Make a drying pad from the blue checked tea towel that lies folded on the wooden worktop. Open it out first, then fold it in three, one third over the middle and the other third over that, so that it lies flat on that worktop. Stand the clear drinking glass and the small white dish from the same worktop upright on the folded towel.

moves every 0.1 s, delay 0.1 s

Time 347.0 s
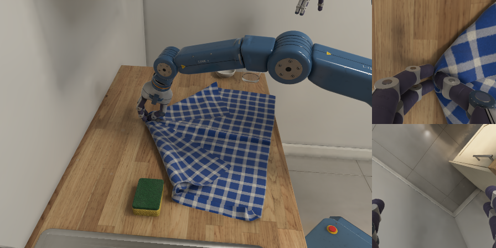C536 R631599595496600493421493439126t500425646i512574647m488574647e681569534 L470648467469592523594534492000t500509647i512492647m488494648e564574421

hold
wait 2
L509498493
hold
hold
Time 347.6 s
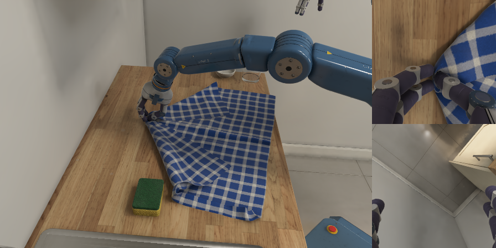C536 R631599595496600493421493439126t500425646i512574647m488574647e681569534 L470648467469592523594534492000t500509647i512492647m488494648e564573420

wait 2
Lt500490495i500507497m500509496
Lt500500498i500498499m500498498
Lt500512499i500487499m500486499
Lt500516499i500484499m500482499
Li500486500m500484500
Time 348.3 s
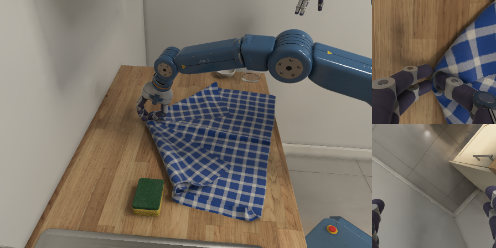C536 R631599595496600493421493439126t500425646i512574647m488574647e681569534 L470648467469592523594534492010t500514645i512487646m488488647e565573420

Lm500492500
hold
hold
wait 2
L502498495501499504500
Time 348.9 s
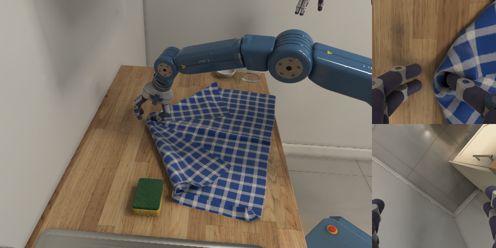C536 R631599595496600493421493439126t500425646i512574647m488574647e681569534 L470648467469592523594534492032t500525645i512476646m488477647e565573420

L493498497501498511500
L486496499501497517500
L482494501502497518500
L487484502501498515500
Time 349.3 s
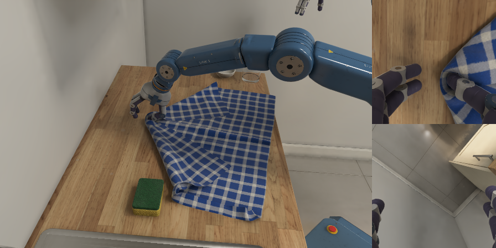C536 R631599595496600493421493439126t500425646i512574647m488574647e681569534 L465648468456587524589546494032t500525645i512476646m488476647e565571420

L497470501499500509500
L515465501495501502500
L535479502491503495500
L545492504490505490500
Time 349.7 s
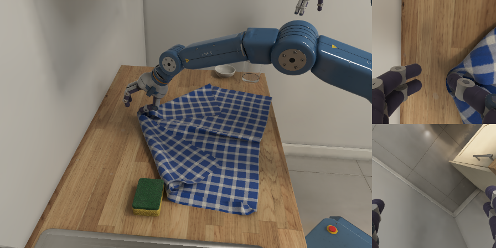C536 R631599595496600493421493439126t500425646i512574647m488574647e681569534 L462639471446581523582557493032t500526645i512476646m488476647e567566420

L545499504492506486500
L543501504493506484500
L543502504494506484500
L545501505493507485500
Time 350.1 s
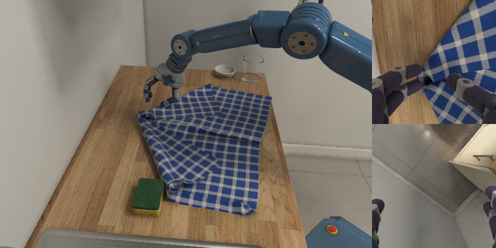C536 R631599595496600493421493439126t500425646i512574647m488574647e681569534 L479637474462591517589541480032t500526645i512476646m488476647e570558421

L549501506491507486500
L549501506491507486500
L546502506493507485500
L546502506494508486500
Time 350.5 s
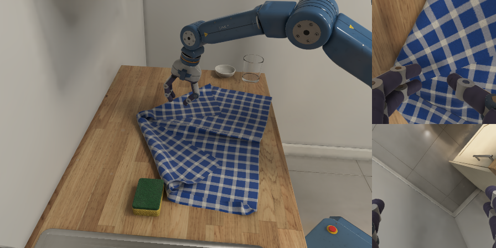C536 R631599595496600493421493439126t500425646i512574647m488574647e681569534 L498638478482598509592520467032t500526645i512476646m488476647e574553425

L550502507493508488500
L552501508493508492500
L553501509496508496500
L546501507499507499500
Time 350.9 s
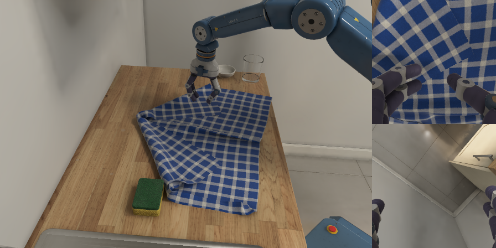C536 R631599595496600493421493439126t500425646i512574647m488574647e681569534 L517639483499600501589501455032t500526645i512476646m488476647e579549430

L538501505500506500500
L525500502500504500500
L512500500
hold
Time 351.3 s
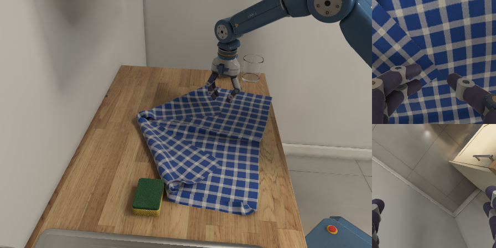C536 R632599595496600493421493439126t500425646i512574647m488574647e681569534 L533640486499600500585501447032t500526645i512476646m488476647e586541432

hold
hold
hold
hold
